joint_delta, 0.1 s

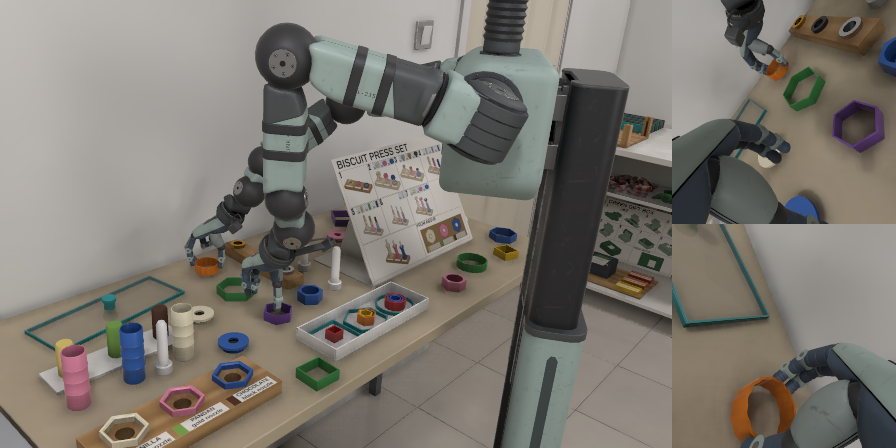R joints 77 9 60 54 31 21 -43, 633 -88 33, 0 1 -100, 100 0 0, 49, tips 12 6 104, 20 68 105, 5 68 105, -8 36 47. L joints 111 8 3 118 -23 33 -51, 427 132 90, -1 0 -100, -82 57 1, 66, tips 13 0 105, 20 -79 105, 5 -79 105, -8 -34 55. Torso joints 805. Base. Camera 106 1165 681, 17 -91 -38, -98 -20 5

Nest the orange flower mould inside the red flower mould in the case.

R548534504607527526515485t500512499i499494499m500495499r500500500 L500500500501500500500499t500500500i500500500m500500500r500500500 B500500500
